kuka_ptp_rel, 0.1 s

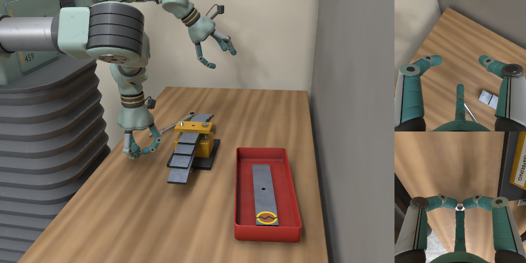R joints 93 2 -121 117 -122 72 -43, 328 27 863, 0 1 -100, 77 -64 0, 13, tips 0 -15 131, 12 7 132, -13 7 131. L joints 97 74 -100 127 -157 95 0, 498 418 1040, 57 25 -78, 75 -55 37, 80, tips 0 48 147, 41 -24 147, -41 -24 147. Torso joints 410. Base. Camera 698 -824 1368, -21 87 -44, 98 21 -4

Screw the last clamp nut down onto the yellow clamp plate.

R: PTP_REL {A1 0.46, A2 0.11, A3 0.32, A4 0.39, A5 0.37, A6 0.20, A7 -0.03}
R: GRIP(0.0)
L: GRIP(80.2)
